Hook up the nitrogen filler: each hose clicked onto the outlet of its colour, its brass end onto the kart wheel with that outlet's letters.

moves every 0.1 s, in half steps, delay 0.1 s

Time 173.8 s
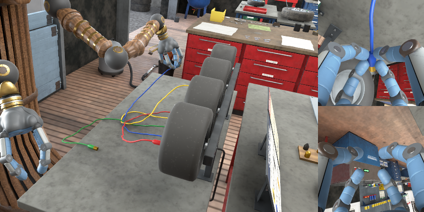C528 R423644408538578451585449486047t500467679i533500679m500533679r467500679e297563420 L537650662547588500418544537017t500519674i517499674m502483674r479502675e459615572

L456466415502518490500r522495486e440504438
L457474411501518492500e432510439
L459480409503518494500e427510442
L462488408505518495500i489506494m488511493e418516445
L462494406505518497500e414518448
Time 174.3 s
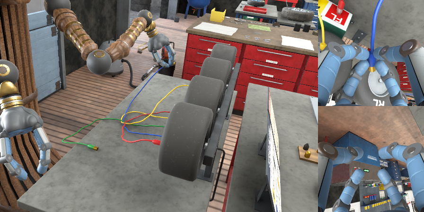C528 R423644408538578451585449486047t500467679i533500679m500533679r467500679e297563420 L524641635555583494431550553017t500519674i517499674m502483674r479502675e436618553

L462496406504518499500t500494496i492507495m488508494r520494487e413518454
L462496406506518501500t500492495i489507493m488511493r523494485e412518460
L462498406506518503500t500494497i492507496m487508495r520494487e413516464
L464498406508518503500t500497499i497507499m489503498r516494491e414512468
L464498406507516505500t500496498i495507497m488505497r517494489e415510473
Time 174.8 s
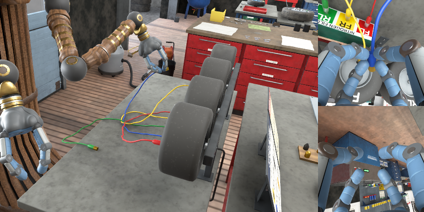C528 R423644408538578451585449486047t500467679i533500679m500533679r467500679e298563420 L515640611555583490440547565017t500520674i517499674m502483674r479502675e416622544

L464498406507516507500t500497498i496507498m489503498r516494491e423504478
L468500405506518509500m489505497r515495491e432500482
L475504402508516512500e441502488
L481506401508516512500t500496498i495504497e447498489
L485512402506516511500e457494490
